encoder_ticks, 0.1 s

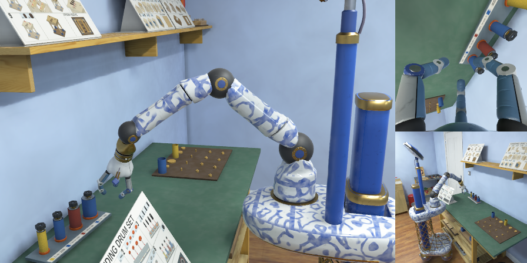R joints -14 42 8 81 -34 43 55, 671 136 198, 39 -17 -90, 88 -20 42, 51, tips 0 -34 147, 30 17 146, -29 17 146. Torso joints 533. Base. Camera 42 1273 772, 26 -92 -28, -96 -26 -3
1892,2525,2144,2973,1662,2533,2676,51,0,-34,147,30,17,146,-29,17,146,533,0,0,2048

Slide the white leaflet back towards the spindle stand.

1860,2545,2156,2875,1725,2695,2712,51,0,-34,147,30,17,146,-29,17,146,533,0,0,2048
